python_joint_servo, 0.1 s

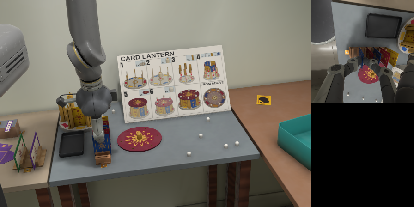R joints 20 64 0 121 -19 -15 -6, 454 -118 83, 15 4 -99, 96 22 16, 0, tips 0 -12 176, 30 125 157, 0 10 178, -30 124 157. Torso joints 908. Camera -506 -407 688, 88 11 -46, 9 -99 -6
arm.servo_j([0.346, 1.114, -0.003, 2.104, -0.338, -0.261, -0.110])
arm.gripper.move(0.000)
arm.move_thumb(0.000, -0.012, 0.176)
arm.move_index(0.030, 0.125, 0.157)
arm.move_middle(0.000, 0.010, 0.178)
arm.move_ring(-0.030, 0.124, 0.157)
torso.move(0.908)

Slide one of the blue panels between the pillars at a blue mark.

arm.servo_j([0.346, 1.115, -0.003, 2.103, -0.338, -0.261, -0.110])
arm.move_thumb(0.000, -0.005, 0.172)
arm.move_index(0.030, 0.118, 0.163)
arm.move_middle(0.000, -0.002, 0.172)
arm.move_ring(-0.030, 0.117, 0.163)
